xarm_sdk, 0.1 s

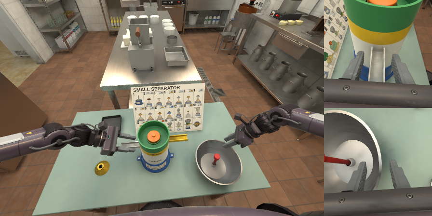R 407 -367 102, 7 46 -89, 80 -55 -22, 40. L 400 101 186, 0 -86 -50, -100 0 0, 48. Base. Camera 133 -8 721, 66 -6 -75, -9 -100 0
right.set_servo_cartesian([406.6, -366.6, 102.5, -165.9, -24.1, 49.8])
right.set_gripper_position(306)
left.set_servo_cartesian([400.4, 100.9, 185.6, 179.9, -59.8, -89.9])
left.set_gripper_position(369)
base.move(0.0, 0.0, 0.0)

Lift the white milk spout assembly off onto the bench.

right.set_servo_cartesian([405.1, -377.6, 122.4, -165.8, -24.1, 49.7])
left.set_servo_cartesian([400.6, 91.5, 173.4, 180.0, -59.7, -89.4])
base.move(-0.2, 0.2, 0.0)
